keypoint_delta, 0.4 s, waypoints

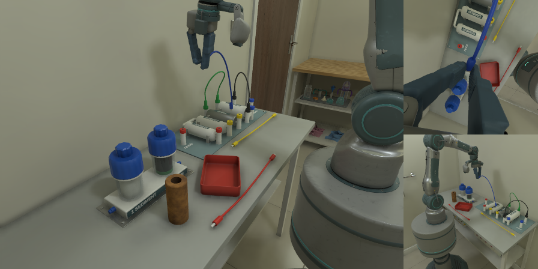R 5 168 807, -9 98 15, 85 15 -51, 11. Base. Camera 508, 0 46 89, 100 0 0

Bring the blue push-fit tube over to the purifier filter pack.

R623520576521502507511498508 B500500500
